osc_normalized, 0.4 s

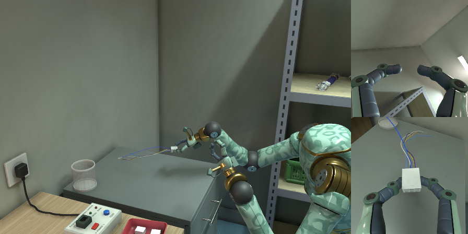R 616 -113 118, 85 12 -52, 23 -96 15, 14, tips 0 -10 95, 0 15 95. L 448 138 280, 56 -47 69, -37 60 71, 17, tips 0 14 84, 0 -14 84. Camera 379 1049 689, 19 -92 -34, -98 -20 1

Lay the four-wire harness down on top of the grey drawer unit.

[0.025, -0.076, -0.286, 0.203, 0.067, -0.075, 1.00, 0.000, 0.000, 0.000, 0.000, 0.000, 0.000, 0.000, 0.000, 0.000, 0.000, 0.000, 0.000, 0.59, 0.000, 0.000, 0.000, 0.000, 0.000, 0.000]
